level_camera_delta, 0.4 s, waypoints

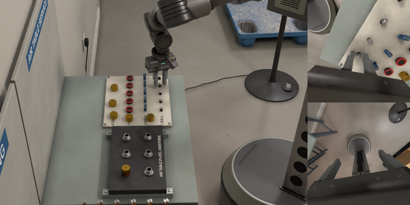R 426 851 1984, 0 100 0, 60 0 80, 110. L 32 1205 1619, 0 100 0, -93 0 -37, 26. Camera 2088, 0 63 78, 100 -1 0

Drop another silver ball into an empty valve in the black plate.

R499501500 L500499501499500500483
